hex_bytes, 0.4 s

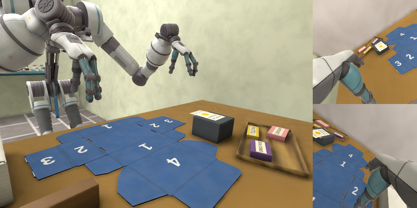R -214 96 524, 0 100 0, 71 0 -70, 119, tips 21 -14 152, 30 130 154, 6 130 155. L 136 55 982, 0 100 0, -71 1 70, 119, tips 21 14 152, 30 -130 154, 6 -130 154. Base. Camera 276, 1 24 97, 100 -4 0

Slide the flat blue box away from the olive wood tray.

80080080080080080000080080080080080080080080080080080080080080080000080080080080080080080080080081A8097FA
